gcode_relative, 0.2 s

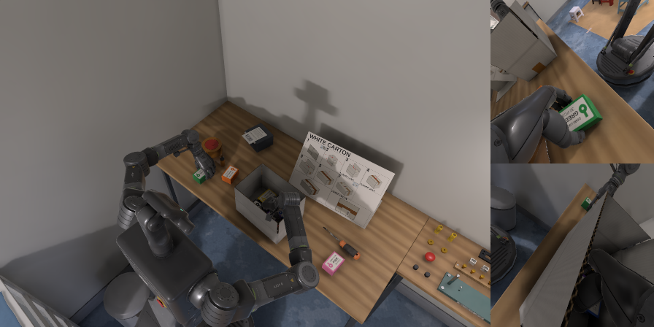R 482 -14 877, 0 -14 -99, 2 99 -14, 66, tips 15 6 125, 21 87 125, 4 87 126, -13 88 122, -27 88 109. L 456 431 828, 0 14 -99, 0 99 14, 51, tips 16 -14 124, 21 -79 125, 4 -79 125, -12 -78 122, -27 -77 110. Base. Camera -134 -522 2273, 42 45 -78, 70 -71 -3

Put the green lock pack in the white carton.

T1 G91 G1 X4.3 Y4.0 Z37.6 A0.0 B0.0 C0.0 S73.4
T1 M100 (thumb) -0.1 -3.5 0.0
T1 M100 (index) 0.1 4.6 0.0
T1 M100 (middle) 0.0 4.6 0.0
T1 M100 (ring) -0.1 5.2 0.0
T1 M100 (little) -1.3 6.4 -1.5
T2 G91 G1 X0.0 Y0.0 Z0.0 A0.0 B0.0 C0.0 S35.8
T2 M100 (thumb) -0.1 -0.9 -0.2
T2 M100 (index) 0.6 2.5 -0.3
T2 M100 (middle) -0.1 2.4 -0.3
T2 M100 (little) 0.0 1.7 0.0
